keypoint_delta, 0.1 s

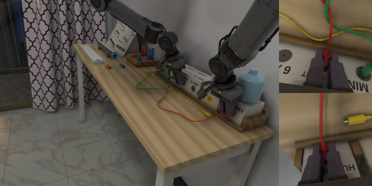R 349 360 651, 37 91 19, -43 -1 90, 14. L 220 360 925, 39 91 11, -42 8 90, 14. Base. Camera 415, 3 43 90, 100 -7 0

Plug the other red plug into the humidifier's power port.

R517496508497498514509498489 L517496508509497490498499514
